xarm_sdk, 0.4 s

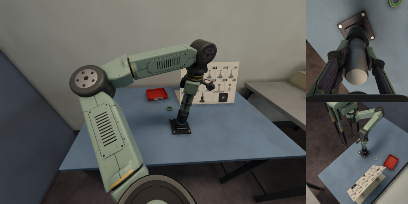R 626 -124 981, 0 0 -100, 95 -31 0, 30. Base. Camera 240 7 1329, 75 7 -66, 9 -100 0
arm.set_servo_cartesian([626.0, -124.3, 981.2, 180.0, 0.0, 72.0])
arm.set_gripper_position(214)
base.move(0.0, 0.0, 0.0)

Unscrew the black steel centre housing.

arm.set_servo_cartesian([626.0, -123.2, 981.4, 180.0, 0.0, 128.2])
arm.set_gripper_position(5)
base.move(-0.1, -0.2, 0.0)
